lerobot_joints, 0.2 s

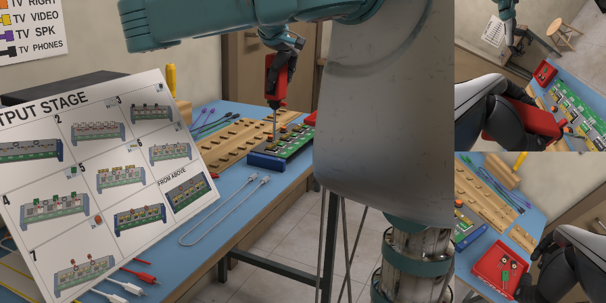R joints 67 77 -75 109 69 -44 17, 481 -355 156, 0 0 -100, 94 35 0, 14, tips 17 27 106, 17 68 107, 6 43 74. L joints 81 27 -87 118 48 -60 26, 424 -30 199, 24 0 -97, -37 93 -8, 35, tips 7 -13 124, 23 -61 126, 4 -64 127. Torso joints 343. Base. Camera -370 697 453, 75 -54 -37, -59 -81 -1
{"right_j1.pos": 67.4, "right_j2.pos": 76.9, "right_j3.pos": -75.1, "right_j4.pos": 109.2, "right_j5.pos": 69.4, "right_j6.pos": -44.3, "right_j7.pos": 17.3, "right_grip.pos": 14, "right_thumb_x.pos": 16.9, "right_thumb_y.pos": 26.8, "right_thumb_z.pos": 106.2, "right_index_x.pos": 17.2, "right_index_y.pos": 67.9, "right_index_z.pos": 107.2, "right_middle_x.pos": 6.1, "right_middle_y.pos": 43.5, "right_middle_z.pos": 74.1, "left_j1.pos": 81.2, "left_j2.pos": 26.7, "left_j3.pos": -86.5, "left_j4.pos": 118.1, "left_j5.pos": 48.4, "left_j6.pos": -59.6, "left_j7.pos": 25.6, "left_grip.pos": 36, "left_thumb_x.pos": 6.9, "left_thumb_y.pos": -12.9, "left_thumb_z.pos": 123.6, "left_index_x.pos": 22.8, "left_index_y.pos": -61.3, "left_index_z.pos": 126.0, "left_middle_x.pos": 3.8, "left_middle_y.pos": -63.9, "left_middle_z.pos": 126.5, "t1.pos": 342.9, "forward.pos": 0.0, "left.pos": 0.0, "turn_left.pos": 0.0}

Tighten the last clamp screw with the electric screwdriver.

{"right_j1.pos": 67.5, "right_j2.pos": 76.8, "right_j3.pos": -75.1, "right_j4.pos": 109.1, "right_j5.pos": 69.5, "right_j6.pos": -44.3, "right_j7.pos": 17.2, "right_grip.pos": 14, "right_thumb_x.pos": 17.0, "right_thumb_y.pos": 26.6, "right_thumb_z.pos": 106.3, "right_index_x.pos": 16.8, "right_index_y.pos": 68.0, "right_index_z.pos": 107.2, "right_middle_x.pos": 6.3, "right_middle_y.pos": 43.4, "right_middle_z.pos": 73.7, "left_j1.pos": 80.4, "left_j2.pos": 26.9, "left_j3.pos": -87.0, "left_j4.pos": 117.7, "left_j5.pos": 48.0, "left_j6.pos": -59.0, "left_j7.pos": 25.4, "left_grip.pos": 20, "left_thumb_x.pos": 19.2, "left_thumb_y.pos": -59.9, "left_thumb_z.pos": 108.7, "left_index_x.pos": 19.2, "left_index_y.pos": -32.5, "left_index_z.pos": 112.1, "left_middle_x.pos": 4.8, "left_middle_y.pos": -45.9, "left_middle_z.pos": 118.5, "t1.pos": 342.5, "forward.pos": 0.0, "left.pos": 0.0, "turn_left.pos": 0.0}
